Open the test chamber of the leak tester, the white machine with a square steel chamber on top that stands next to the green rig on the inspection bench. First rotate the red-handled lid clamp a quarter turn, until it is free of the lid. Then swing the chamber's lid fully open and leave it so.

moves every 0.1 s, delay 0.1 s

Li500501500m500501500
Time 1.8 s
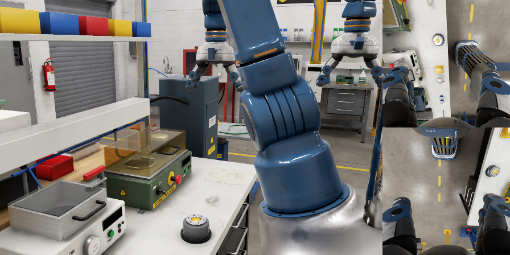C514 R603523465500600500407500536115t500428616i515570617m485570617e639455398 L518528487500600500593500464115t500572616i515429617m485429617e514453413

L493502500t500495500i500506500m500506500
L482505500t500488500i500512500m500512500
L468510501t500488500i500511500m500511500
L456514501t500489499i500511499m500511499
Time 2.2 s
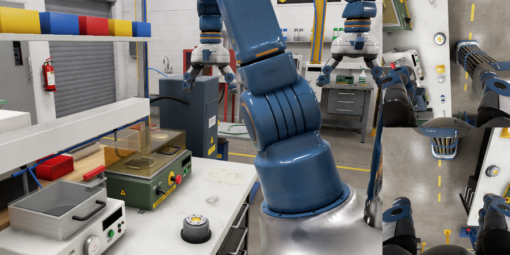C514 R603523465500600500407500536115t500428616i515570617m485570617e639455398 L515529487500600500593500464110t500567617i515435618m485435618e514453413

L450517501t500490499i500511499m500511499
L449518501t500489500i500511500m500511500
L450518501t500488500i500512500m500512500
L450519501t500488500i500512500m500512500
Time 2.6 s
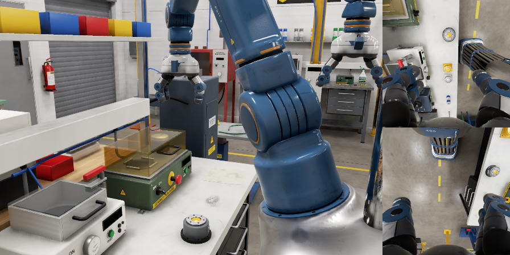C514 R603523465500600500407500536115t500428616i515570617m485570617e639455398 L494536488501600500593499464084t500554616i515448617m485448617e512455418

L450520501t500488500i500512500m500512500
L450521501t500488500i500512500m500512500
L451523501t500488500i500512500m500512500
L452524502t500497500i500502500m500502500
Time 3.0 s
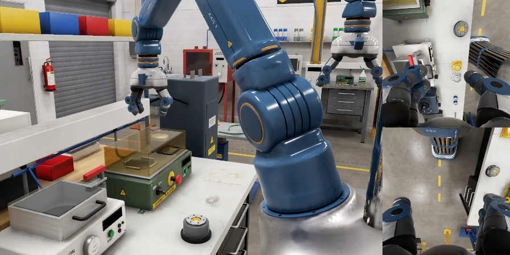C514 R603523465500600500407500536115t500428616i515570617m485570617e639455398 L469547488501600500593499464055t500540616i515462618m485462618e507460427

L453525501t500490497i500508498m500508498
L454526501t500496500i500504500m500504500
L455529501t500494498i500505499m500505499
L457531501t500489496i500509497m500509497
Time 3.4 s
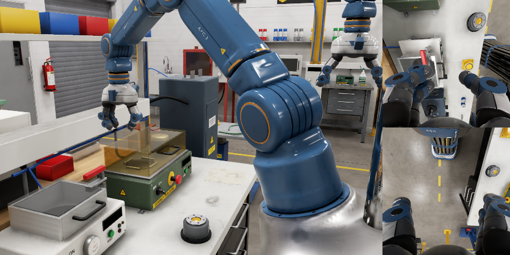C514 R603523465500600500407500536115t500428616i515570617m485570617e639455398 L448558488501600500593499464040t500532615i515469617m485469617e498471437

L460534501t500499500i500501500m500501500
L463538501t500495499i500504499m500504499
L471536501t500505503i500497502m500497502
L481529501t500504502
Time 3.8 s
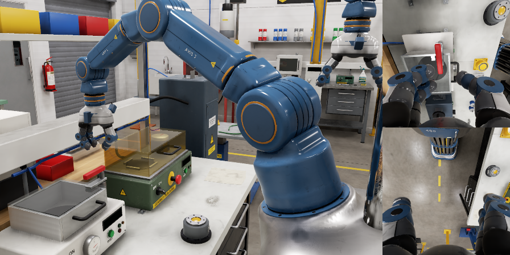C514 R603523465500600500407500536115t500428616i515570617m485570617e639455398 L430574488501600499593499464031t500527614i515473616m485473616e487487444

L490518500
hold
hold
hold
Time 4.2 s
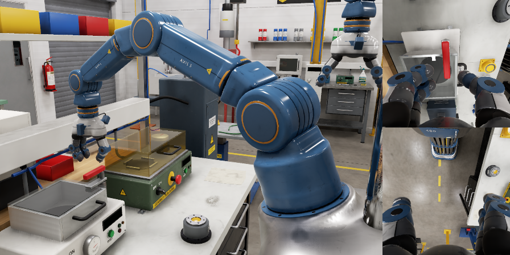C514 R603523465500600500407500536115t500428616i515570617m485570617e639455398 L426581488500600500593500464038t500531616i515470617m485470617e483496446

L500501500
L500508499
L500517497
L499523496
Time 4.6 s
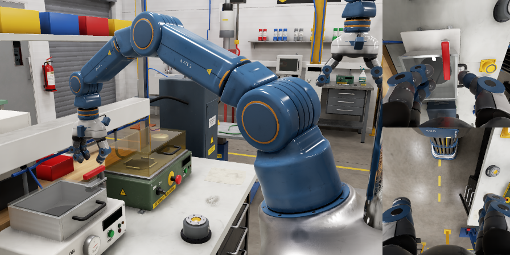C514 R603523465500600500407500536115t500428616i515570617m485570617e639455398 L426583488500600500593500464038t500531616i515470617m485470617e483496446

L499525496
L500521498
L500513499
L500506500
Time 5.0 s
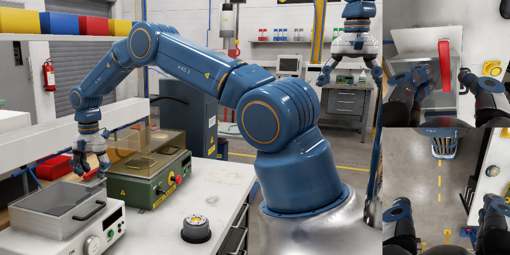C514 R603523465500600500407500536115t500428616i515570617m485570617e639455398 L426593487500600500593500464038t500531616i515470617m485470617e481501447

hold
hold
L500500499t500497500i500503500m500503500
L500501500t500495500i500505500m500505500
L500501500i500505500m500505500
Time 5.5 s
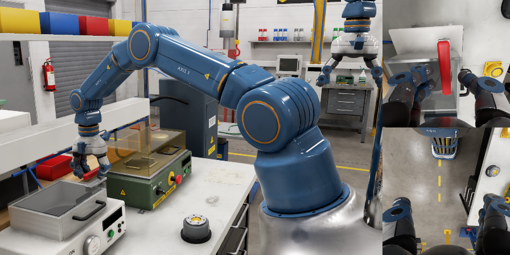C514 R603523465500600500407500536115t500428616i515570617m485570617e639455398 L426594487500600500593500464036t500530616i515471617m485471617e481502447

Lt500495500i500505500m500505500
L500501499t500495500i500505500m500505500
Lt500495500i500505500m500505500
Lt500495500i500506500m500506500
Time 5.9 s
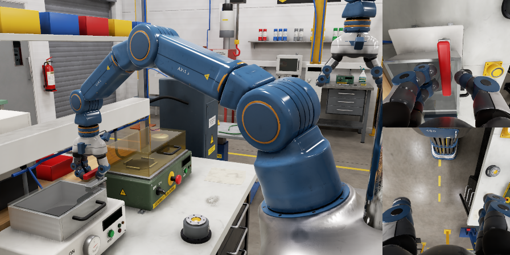C514 R603523465500600500407500536115t500428616i515570617m485570617e639455398 L426595487500600500593500464025t500524616i515476618m485476618e481502447

Lt500495500i500506500m500506500
Lt500495500i500506500m500506500
L501500500t500495500i500506500m500506500
L502500500500496500500t500495500i500507500m500507500
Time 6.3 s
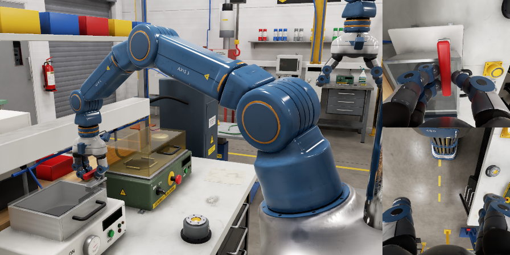C514 R603523465500600500407500536115t500428616i515570617m485570617e639455398 L426595487500600500593500464015t500519616i515482618m485482618e481502447

L504500499500491500500t500498499i500503498m500503498
L506500498500487500500t500495496i500506496m500507496
L509501498500483500500t500491494i500509494m500511493
L510500498500481500500t500490494i500510494m500512493
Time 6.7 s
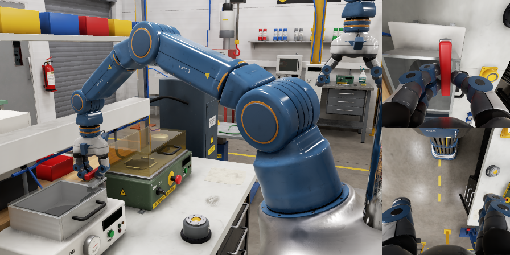C514 R603523465500600500407500536115t500428616i515570617m485570617e639455398 L427595486499600500598501479012t500517616i515483618m485482619e482501448

L510499499500480499500
L510499499500480499500
L510499500500481500500
L509499501500481500500
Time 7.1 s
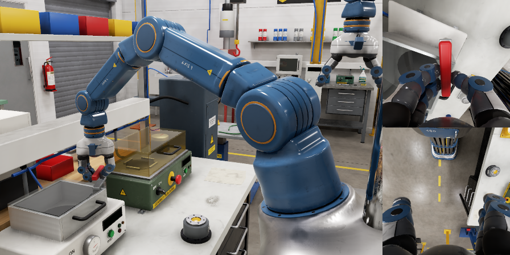C514 R603523465500600500407500536115t500428616i515570617m485570617e639455398 L431595486500600500600500508011t500517615i516484617m485483618e484499449

L510499502500480500500
L510499502500480500500e504495501
L509499503500480499500e504496501
L509499504501480499500
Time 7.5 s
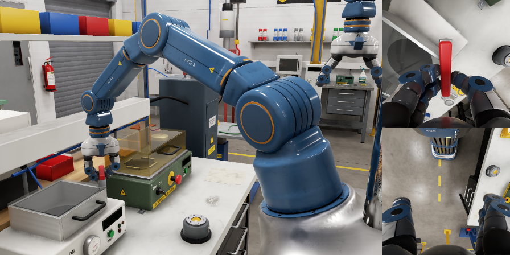C514 R603523465500600500407500536115t500428616i515570617m485570617e639455398 L434595486499600500594501534011t500517615i516484617m485483618e487497450

L509499504500481500500
L508499505500481500500
L508499506500480500500
L508499506501480500500
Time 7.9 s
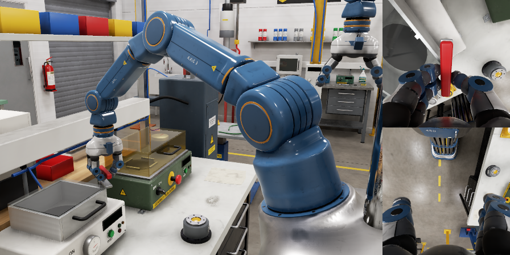C514 R603523465500600500407500536115t500428616i515570617m485570617e639455398 L437595488500600500578500563011t500517615i516484617m486482618e489496452

L507499507501480500500
L507499508500480500500i499509495m498512493
L506499508500481500500
L505499508501481500500
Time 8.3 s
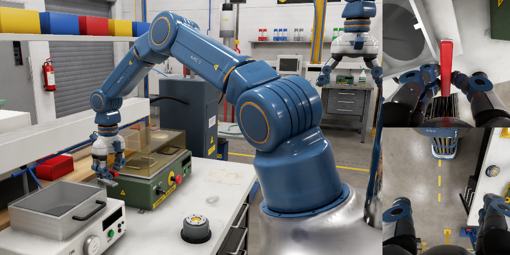C514 R603523465500600500407500536115t500428616i515570617m485570617e639455398 L440595491500600500556501583011t500517615i516484617m485482618e492496455

L504499508501481500500
L503499507500484500500
L502499506500489500500
L502499504500494500500
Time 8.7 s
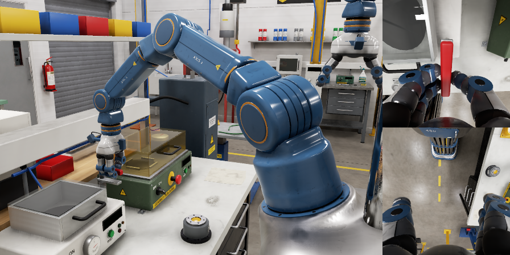C514 R603523465500600500407500536115t500428616i515570617m485570617e639455398 L441595493500600500535500593011t500517615i516484617m485482618e494497457

hold
hold
L500498501501501500500t500493496i499506497m499510495
L500497501501502500500t500498499i500502499m500503499
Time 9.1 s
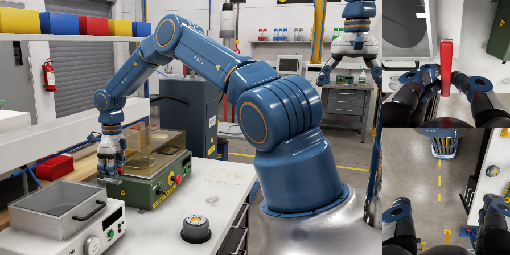C514 R603523465500600500407500536115t500428616i515570617m485570617e639455398 L441595493500600499531501595011t500517615i516484617m485482618e495498458

L500497500500503500500t500501500i500499500m500499500
L500495499500503500500t500501500m500499500
L500490499t500502500i500499500m500498500
L501486498500502501500t500502499i500498499m500498499
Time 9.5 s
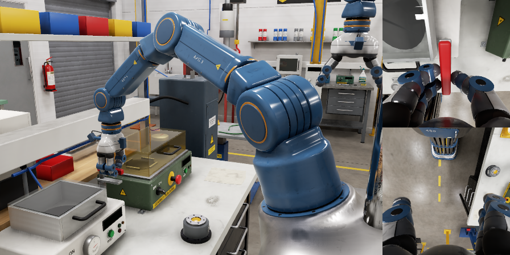C514 R603523465500600500407500536115t500428616i515570617m485570617e639455398 L441594493500600500535500594014t500518616i515482618m485481618e494497457

L503483496498505504500t500506499i500494499m500494499
L505482494497509508500t500507500i500493499
L506484492496512510500i500494500
L507488490495513511500
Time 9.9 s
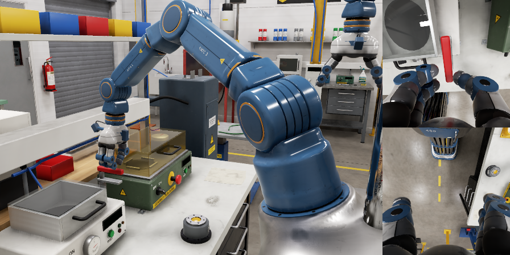C514 R603523465500600500407500536115t500428616i515570617m485570617e639455398 L443586491491600497544506590024t500524615i515478617m485477617e499490456

L507493488495513512500
L506497487494514512500
L506500486494514512500
L506503485495513512500
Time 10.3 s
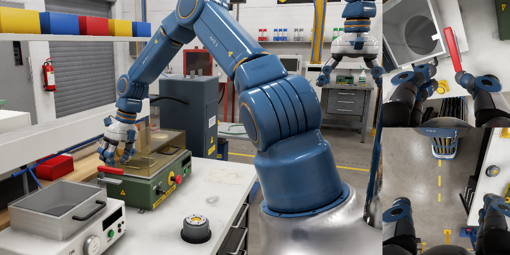C514 R603523465500600500407500536115t500428616i515570617m485570617e639455398 L445584487475597493557520579028t500526615i515475617m485475617e508482456

L506506483495513512500
L505508482495514513500
L504510482495514513500
L503512483495513512500
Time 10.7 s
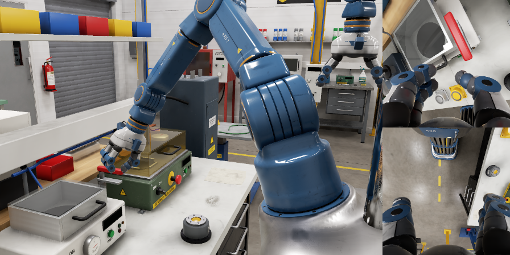C514 R603523465500600500407500536115t500428616i515570617m485570617e639455398 L448587479454588493568540561028t500526615i515475617m485475617e519480460

L502513483495513512500
L501514483494514512500
L500514483494514512500
L499515483495513512500
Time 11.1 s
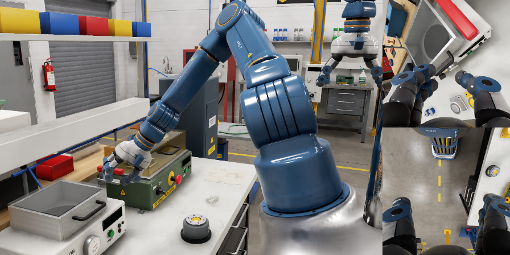C514 R603523465500600500407500536115t500428616i515570617m485570617e639455398 L449593471438578498570557542028t500526616i515475617m485475617e532490469

L497515484496513512500
L497515486495514512500
L496514487495514512500e529565511
L495514488495514513500e527568506
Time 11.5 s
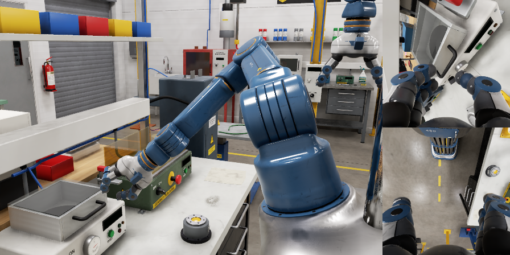C514 R603523465500600500407500536115t500428616i515570617m485570617e639455398 L448600465425566507565572522028t500526616i515475617m485475617e545511478

R500499499 L495513490495513513500e523565500
L493512491495513512500e517565494
L492513493495514512500
L492512495495514512500
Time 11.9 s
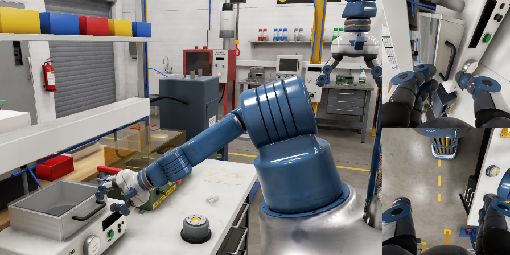C514 R603523465500600500407500536115t500428616i515570617m485570617e639455398 L446605460416552518553585503028t500526616i515475617m485475617e554540478

L492510496495514512500e502547486
L491509497496513511500e493533490
L486509501497508508500e484518496
L482510503499504504500e478506501
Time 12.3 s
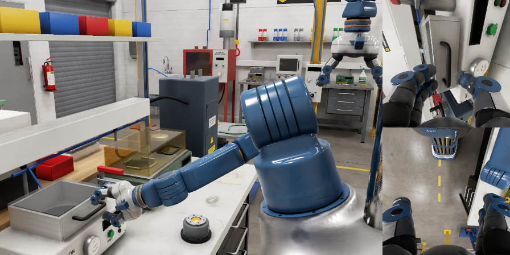C514 R603522465500600500407500536115t500428616i515570617m485570617e639455398 L442610459414539532537592488028t500526616i515475617m485475617e555561473

L485508504e480499503
L491505503e486495504
hold
L499499500
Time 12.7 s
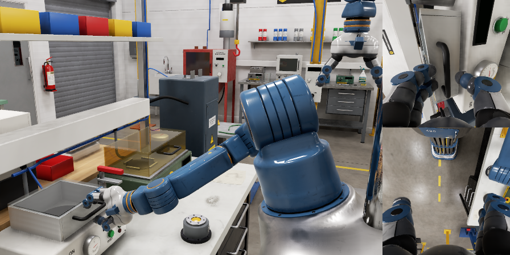C514 R603523465500600500407500536115t500428616i515570617m485570617e639455398 L436613461414537534535593487028t500526616i515475617m485475617e547562473

hold
hold
L498497501
L496493502
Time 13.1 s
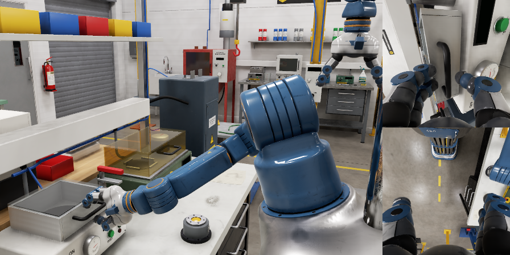C514 R603523465500600500407500536115t500428616i515570617m485570617e639455398 L436613461414537534535593487028t500526616i515475617m485475617e547562474

L496488501499500499500
L496483501
L492473503499500498500t500499500
L488463504499500496500t500498500e485462511
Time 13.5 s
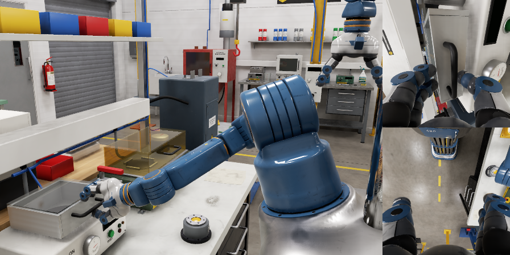C514 R603523465500600500407500536115t500428616i515570617m485570617e639455398 L434607462414539533536592486031t500528616i515475617m485475617e545557476

L483458506498500495500e480454510
L478457508498500495500t500497499e476451507
L474459510498500495500t500496499e475450504
L471461512498500495500t500496499e473451499
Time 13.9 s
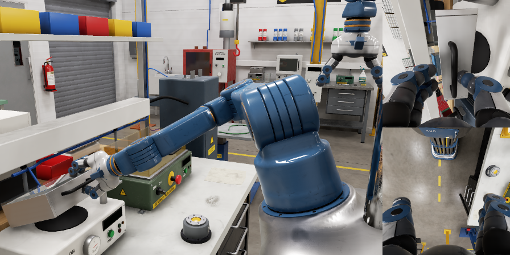C514 R603523465500600500407500536115t500428616i515570617m485570617e639455398 L426589465417546532543589483031t500529617i515475617m485475617e536538480

L468464513498500495500t500496499e472454495
L465467514498500496500t500496499
L464473514498500495500t500496499
L462476515498500495500e466467485
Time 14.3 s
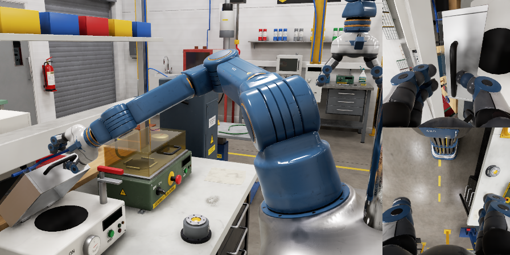C514 R603523465500600500407500536115t500428616i515570617m485570617e639455398 L411574470421553531549585480029t500527616i515475617m485475617e524518477

L460480516498500495500t500496498e464476483
L458484517499500495500
L457489518499500496500
L457492518498500496500t500498499e459500478
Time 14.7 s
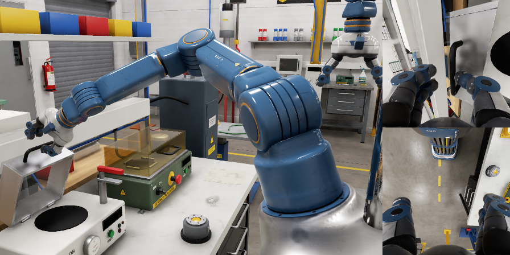C514 R603523465500600500407500536115t500428616i515570617m485570617e639455398 L393567477425560529556580479027t500525615i515475617m485475617e507506469

L460496517498501496500e463513481
L465500514499500496500t500499500e467525485
L472503512499500497500
L479505510499500498500t500501501
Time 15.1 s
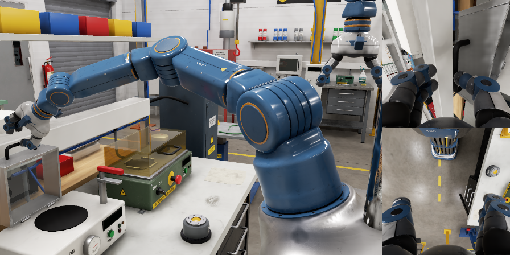C514 R603523465500600500407500536115t500428616i515570617m485570617e639455398 L376565484429565527561576477026t500524615i515475617m485475617e490511460

L486504506500500498500
L493503503t500502501
L497501501
Lt500502501
